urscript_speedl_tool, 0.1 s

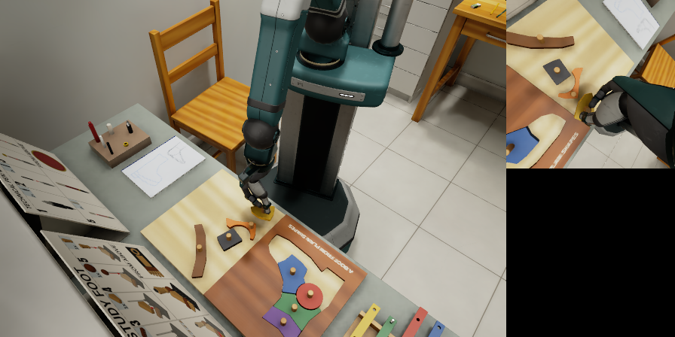R 31 738 513, 43 80 -41, -57 60 56, 0, tips 18 39 124, 18 61 108, 6 43 74. Base. Camera 814, 0 75 66, 100 0 0

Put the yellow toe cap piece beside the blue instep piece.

speedl(in_tool([0.035, -0.070, 0.050, 0.00, 0.38, 0.52]), a=5)
rq_move(255)
set_thumb([0.000, 0.000, 0.000])
set_index([0.000, 0.000, 0.000])
set_middle([0.000, 0.000, 0.000])
set_base([0.000, 0.000, 0.00])
